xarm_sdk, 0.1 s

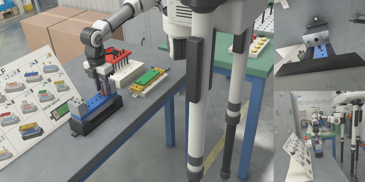R 554 103 105, 0 0 -100, -100 0 0, 36. Base. Camera -157 702 698, 55 -62 -56, -79 -61 -10
arm.set_servo_cartesian([554.3, 102.8, 105.3, -179.8, -0.2, -89.7])
arm.set_gripper_position(278)
base.move(0.0, 0.0, 0.0)

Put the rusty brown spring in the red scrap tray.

arm.set_servo_cartesian([554.3, 102.8, 98.3, -179.9, -0.1, -89.8])
base.move(-0.1, 0.0, 0.0)
